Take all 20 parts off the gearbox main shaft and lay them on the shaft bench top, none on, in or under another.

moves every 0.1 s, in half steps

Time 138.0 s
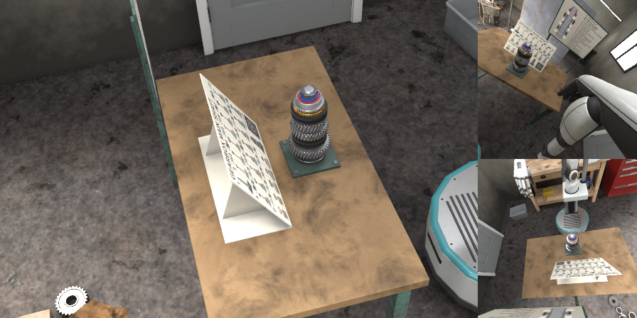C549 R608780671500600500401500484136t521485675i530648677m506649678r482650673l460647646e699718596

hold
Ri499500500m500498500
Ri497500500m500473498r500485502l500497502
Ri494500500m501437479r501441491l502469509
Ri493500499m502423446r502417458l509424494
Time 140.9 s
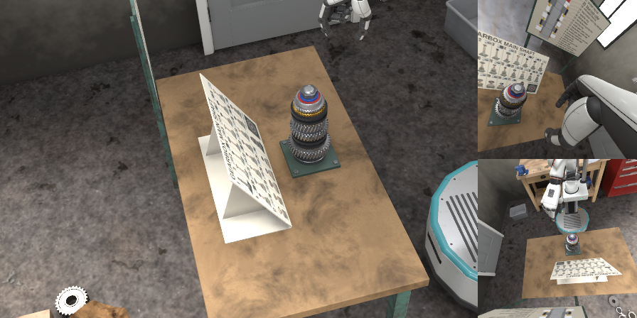C549 R544789604501600500406501534038t521525677i522607678m509562606r486557594l469556585e679720597

R428508424499516503500
R429512426501514502500
R431518427501514502500
R436532432499512503500
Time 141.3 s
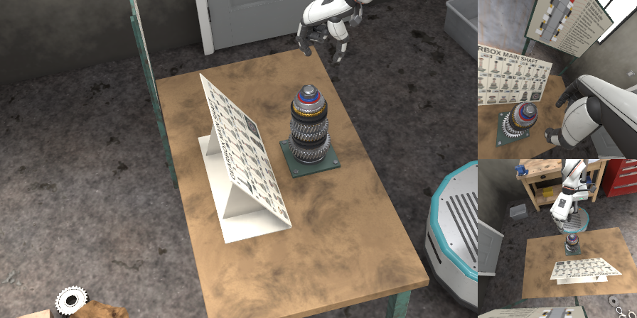C549 R528792587501600500410501545038t521525676i522607678m509562606r486557594l469556585e662726592

R448548444499510503500
R464554463499508503500
R484550483
R497530497
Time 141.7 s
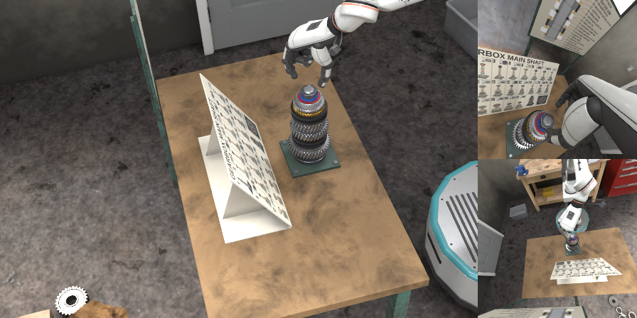C549 R519803578501600500413501550038t521525676i522607678m509562606r486557594l470556585e651732587

R503512501
hold
hold
hold
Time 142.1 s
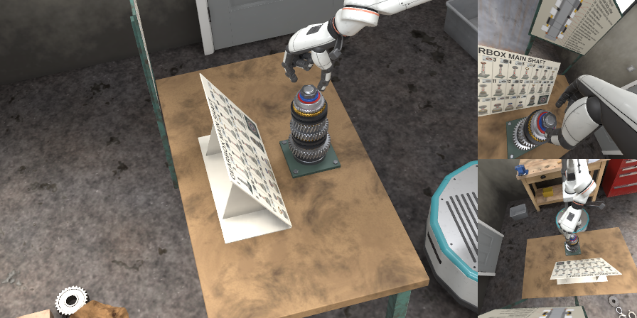C549 R519804577500600500413500550038t521525676i522607678m509562606r486557594l470556585e652731587

hold
R503498503
R504496505
hold
hold
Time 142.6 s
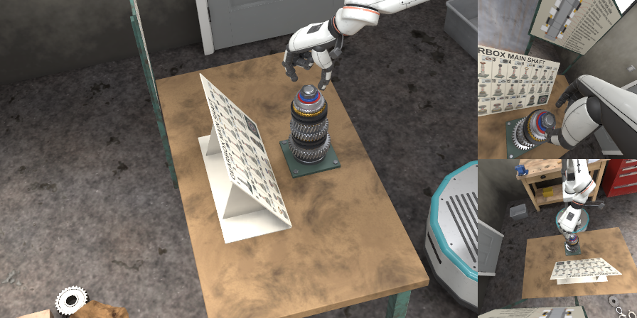C549 R520804578500600500413500550038t521525676i522607678m509562606r486557594l470556585e652731588

R503502501t500501500
R504514500t500505500i500496500
R507528497
R506532498t500505500i500496500
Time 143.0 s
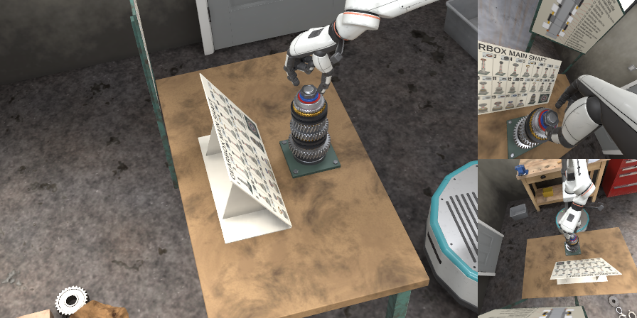C549 R520809577500600500413500550032t521530677i522604678m509562606r486557594l470556585e652731588

R504526500t500504500i500496500
R503514501t500504500i500496500
Rt500504500i499496500
Rt500504500i499496500
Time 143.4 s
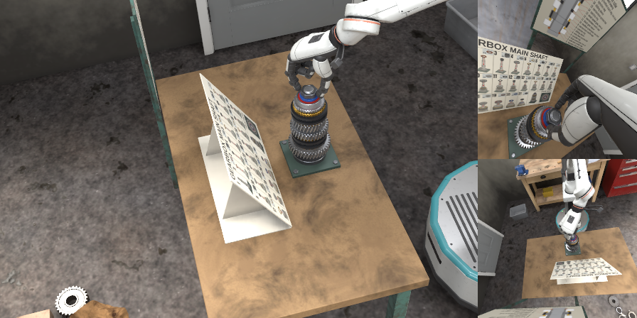C549 R520811577500600500413500550026t521534677i522600678m509562605r486557594l470556585e652731587

Rt500499500i499496500
Ri500495500
Rt501508499i501493499m500500499l501500499
Rt502524494i503478494m500500496r500501497l501500497
Rt503538488i505465487m500500495r500500496l501500496
Rt504541486i506461485m500500495r500500496
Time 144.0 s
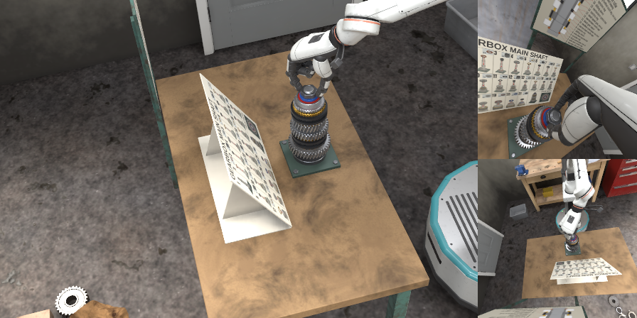C549 R520812577500600500413500550022t521536676i521597678m509562601r486557590l470556582e652731587

R501496502500496500500t504541486i506460485m500500495r500500496l501501496
R501496502500488500500t504541486m500500496r500500496
R503496503500476500500m500500496r500501496l501501497
R503498501500466500500m500500496r500501496l500501497
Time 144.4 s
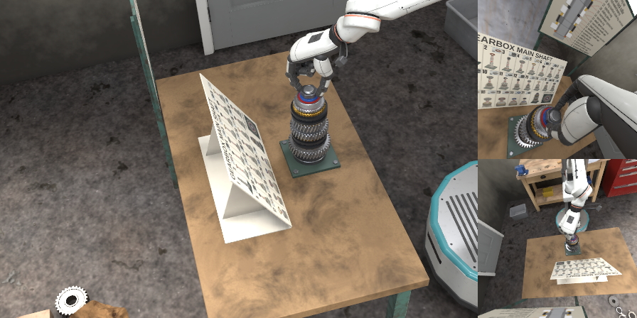C549 R520811578501600500408501538022t525536676i521597677m509562595r486557586l470557578e653731588

R502498499498456501500m500500496r499501496l500501497
R502498499498448501500t498541485m500500496r499501496l500501497
R502498499499446503500m500501497r499501497l500501497
R502498499498446501500
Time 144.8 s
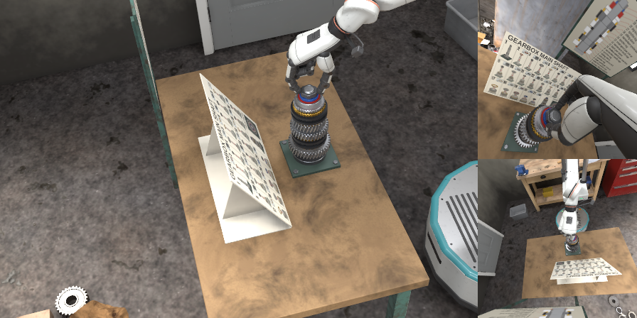C549 R520811578501600501400501502022t523537676i521597678m509562591r486558581l469559574e655729592

R503498501498448501500t499541486m500502498r500502498l500501498
R503498501498450501500
R501498502496450502500
R501498502496452502500r499502499
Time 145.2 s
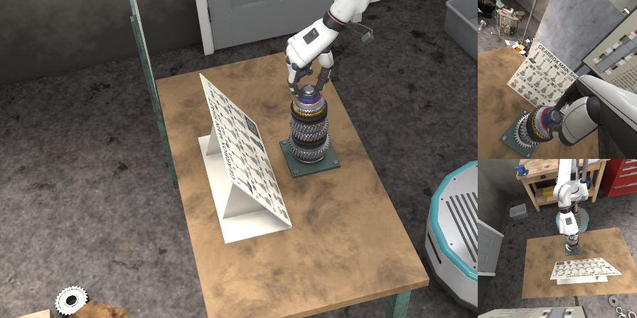C549 R520811577500600501407500464023t520536676i521596678m509564589r486560580l469559572e652730596

R502496504498458501500
R501496502497474499500
hold
hold
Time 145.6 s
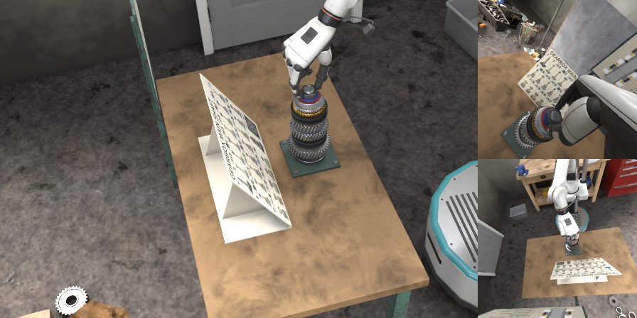C549 R520811577500600500414500450023t520536676i521596678m509564589r485561579l469560572e649733598

hold
R508498499t502522495i504479495
R513498494t501500500i500499500
R524498490500500500500t500499500i500501500
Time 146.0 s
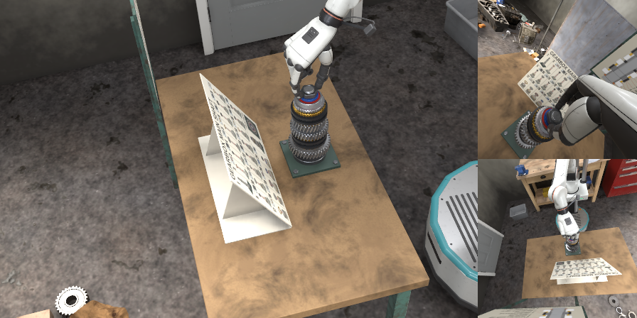C549 R521811577500600500413500450025t519536676i520600678m509564589r485561579l469560572e650732598

R535498489t501498500
R545498494t500497500i500499499
R549500503t501496500i501497499
R552500523t501495500i501496499m500498506r500498505l501498504
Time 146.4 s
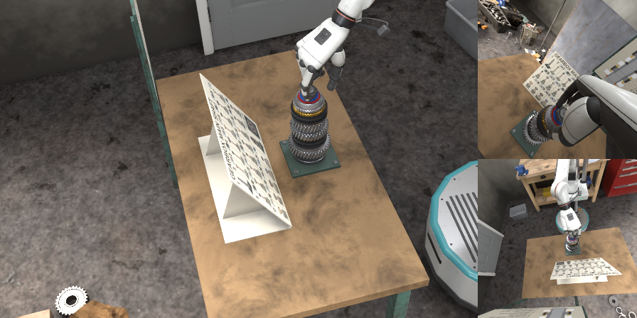C549 R530811575499600499414499449032t520533676i521608678m509564589r485561580l469560572e657728597

R543500544i501493499m500499508l500498504
R518500562t501498500i500492499m500500508r500497509l501497508
R491498569i498492499m500500509r500499506l500499505
R459500561i497498499m500499507r500500505l501500504
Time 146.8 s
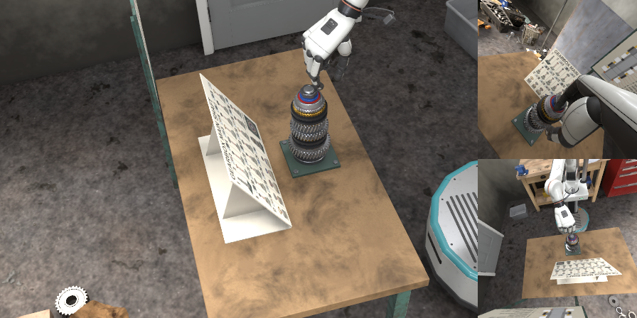C549 R532810586499600499414499448026t521530676i523593676m509562601r486558589l469556580e660726600

R445502528i496509501m500500503r500500503l501500502
R448504490t500501500i496512502m500500503r500500503l501500502
R461500460i496516503r500500503l500500502
R485502441i498515502r500499502l500500502
